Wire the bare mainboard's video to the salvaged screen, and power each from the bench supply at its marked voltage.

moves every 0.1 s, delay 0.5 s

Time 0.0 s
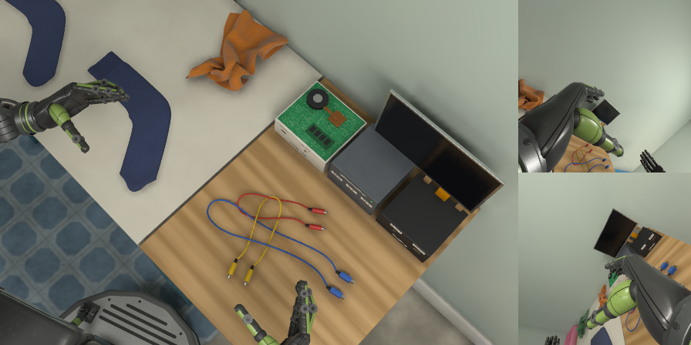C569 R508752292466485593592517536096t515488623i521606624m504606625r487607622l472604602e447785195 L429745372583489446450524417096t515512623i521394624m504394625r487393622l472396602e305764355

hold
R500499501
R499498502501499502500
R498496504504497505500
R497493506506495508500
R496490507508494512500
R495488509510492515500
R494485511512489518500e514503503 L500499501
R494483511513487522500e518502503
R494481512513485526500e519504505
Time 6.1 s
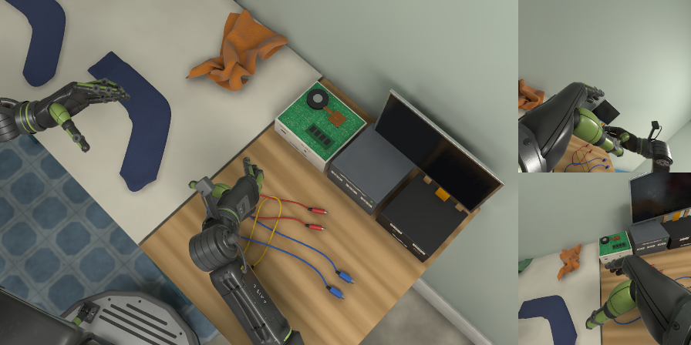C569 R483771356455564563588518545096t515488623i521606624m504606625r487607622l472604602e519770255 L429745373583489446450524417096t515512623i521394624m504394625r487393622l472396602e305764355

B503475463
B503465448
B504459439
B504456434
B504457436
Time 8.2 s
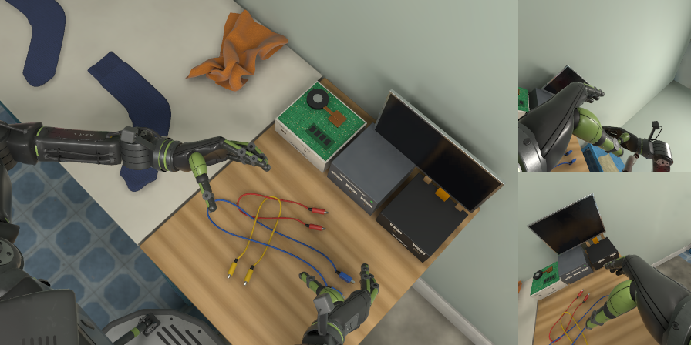C569 R538770306479563574598518513096t515488623i521606624m504606625r487607622l472604602e537770200 L492745341561489421425524439096t515512623i521394624m504394625r487393622l472396602e370764366

Lm502549457r502561457l507561486
Li497500500m502526462r502540448l506552460
Lm501507480l504524456
Lm500502493r501501488l500503475
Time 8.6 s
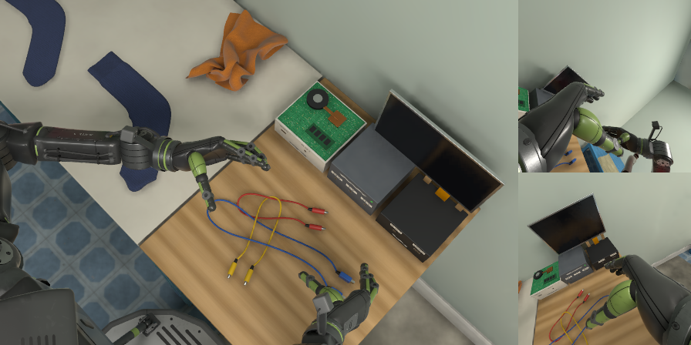C569 R537770307479564574598518513096t515488623i521606624m504606625r487607622l472604602e537770200 L492745341561489421425524439096t515512623i521394624m504396625r487394622l472396602e370764366

Lm500500495r500500498l500500492
R501498499t500505501i500495501m500494500r500494500l500496502 L500500499t500495501i500509501m500500496r500500497l500499495
R507495497t500512501i500488501m500488500r500488500l500491505 L505506495501498504500t500488501i500516501
R514491495t500512501i500486501m500488500r500488500 L510513491503495508500t500485501i500515501
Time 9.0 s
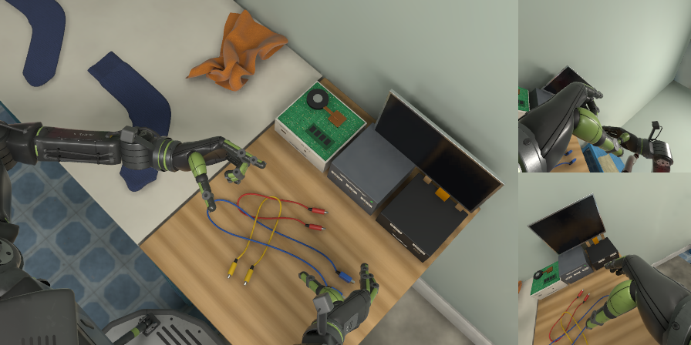C569 R537770307479564574598518513096t515488623i521606624m504606625r487607622l472604602e537770200 L492745341561489421425523439072t515512623i516396624m506455584r489459582l479458588e370764366

R520487493t500512500i500489500m500488500r500488500l501494503 L515519488504493511500t500487500i500513500r500500499
R523485493t500512500i500489500m500488500r500488500l501491503 L518524487504491514500t500488500i500513500
R520487494t500512500i500489500m500488500r500488500l500490502 L520527486504491515500t500487500i500512500
R514490496t500512500i500489500m500488500r500488500l500488501 L520527485504491516500t500488500i500512500
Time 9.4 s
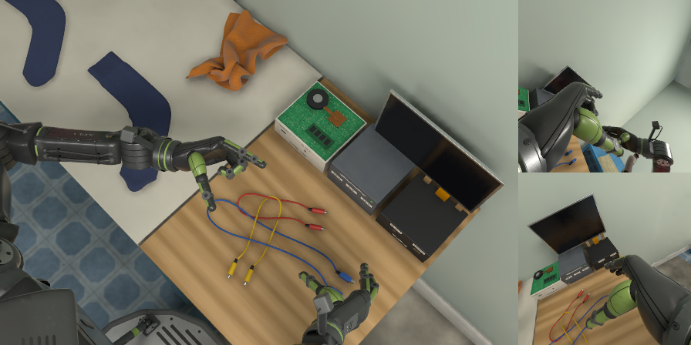C569 R538770307479563574598518513096t515489623i521604625m504605625r488605622l472603603e537770200 L492745341561489421425524439069t515511623i515398625m506456575r490460569l478461562e370764366

R506494498t500511500i500488500m500488500r500488500l500488500 L521527485504490516500t500490500i500505500
R501497499t500509500i500488500m500488500r500488500l500488500 L521527486503490516500t500491500i500505500
R499499499t500509500i500494500m500495500r500495500l500494500 L520528486501490516500t500500499i500504500e535509498
Rt500502500i500496500m500495500r500496500l500495500 L520528486500490517500t501491498i502515497m500500498r500499498l501500498e538508496
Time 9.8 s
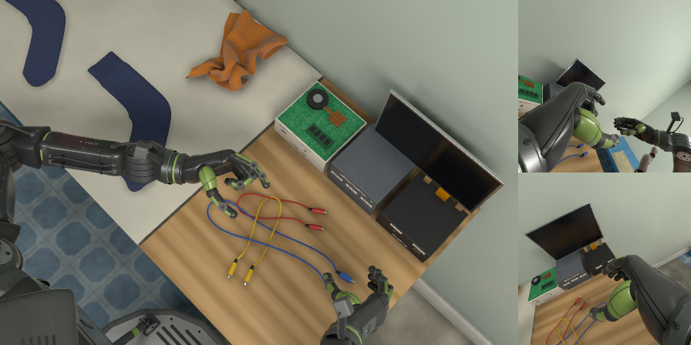C569 R546766304479563574598518513067t515506624i521587626m504588625r488588622l473593608e539765197 L498754337569502427428515432041t515493624i515418625m506456575r490460566l478460559e374765367

Rt500503500l500496500 L521527486499490517500t500498500i500503500m501500500r500499500l501500500e540510493
Rt500502499i500497499m500499499r500498500 L521527486498491516500t501486498i501511497m500500498r500500498l500500499e541510490
Rt501513497i500493498m500497499 L521527487497491515500t499500501i498494501m500500501r500500501l500501501e541509488
Rt500504500i500498500m500499500 L519525487497491515500i499494501e539507486
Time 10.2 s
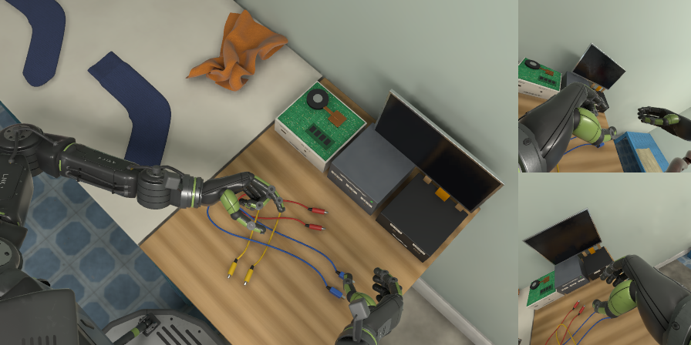C569 R550763304479563574598518513037t515520625i521572626m504572625r488572622l472576609e539763196 L508767331575523438436502423022t515480624i515428625m506457574r490460566l478460559e385770367

Rt501509498i500496499m500497499 L515519490498493512500r500500501e532504487
Rt499495502i500504501m500501501 L510513493499495508500e522502491
Rt499495501 L504507497499497504500t500501500
L500501499
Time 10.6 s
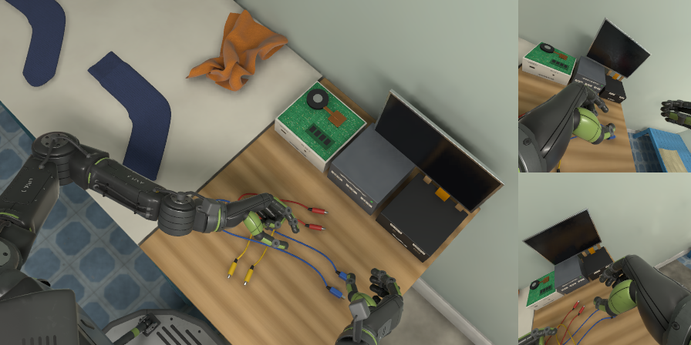C569 R550763303479563574598518513028t515524624i521567625m504568625r488568622l472570609e539763196 L517780326575540447448486416011t516473623i516437624m507457573r490460565l479460559e402774364

hold
hold
hold
hold
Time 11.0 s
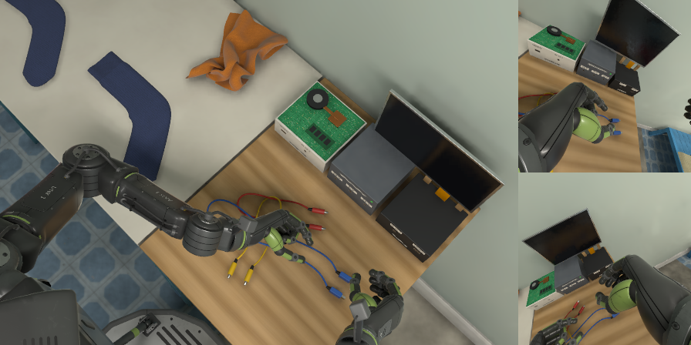C569 R550763303479563574598518513017t516532623i521563625m504566625r488568622l472570609e539763196 L524790322572551454461475411015t515475624i515432625m506457574r490460566l479461559e415776359

L498498500
hold
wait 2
L505500497504502501500
L512502494507504503500
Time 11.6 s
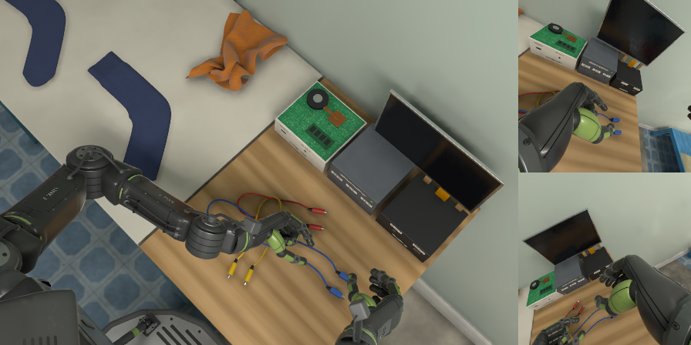C569 R550763303479563574598518513026t515526624i521567625m504567626r488568622l472570609e539763196 L525790321572552454462474411016t515475624i515432625m506457574r490460566l479461559e416776359

L519505491510505504500
L523507489512506505500
L525506488514507505500
L525507487514508505500e532485489
L525512487514508505500e530487487
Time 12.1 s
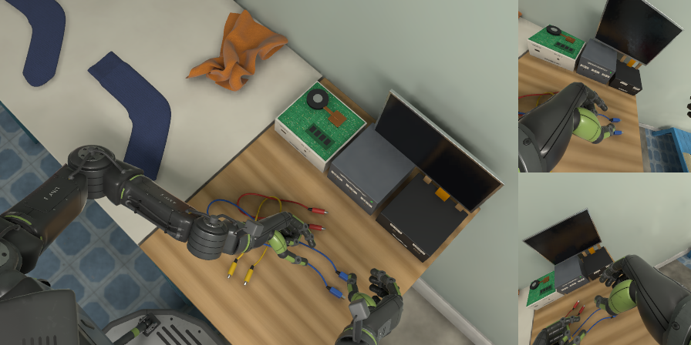C569 R550763303479563574598518513026t515526624i521567625m504567626r488568622l472570609e539763196 L525790321571553454461476411016t515475624i515432625m506457574r490460566l479461559e417776359

L523518489512506504500e526492485
L514526493508504503500
L505528497504502501500
L500525499
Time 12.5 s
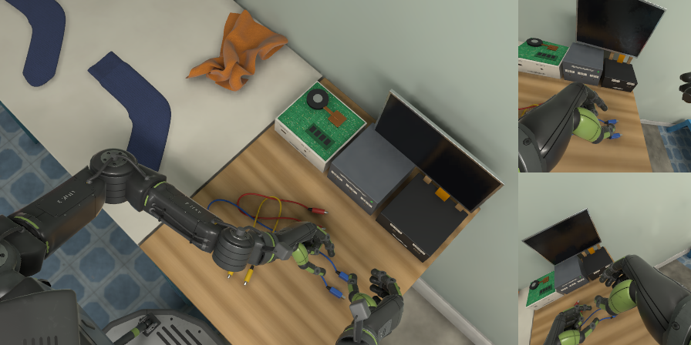C569 R550763303479563574598518513026t515526624i521567625m504567626r488568622l472570609e539763196 L537794316562567459453490412016t515475624i515432625m506457574r490460566l479461559e429772355

L499519500500500500500
L499509500
L498502500
hold
